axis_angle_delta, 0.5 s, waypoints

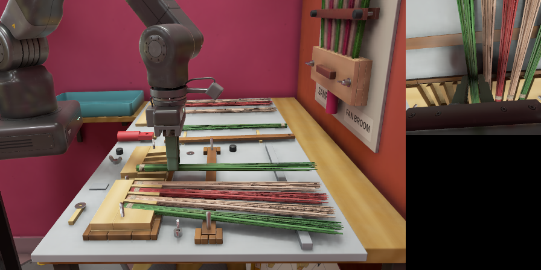R 432 -349 72, -1 1 -100, -19 -98 0, 18. Base. Camera 406 -969 349, 13 93 -34, 99 -15 -4

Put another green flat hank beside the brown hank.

position: 0.0 0.0 -0.9; rotation: -0.05 1.00 0.02 1.0; gripper: 0.0
base: 0.0 0.0 0.0
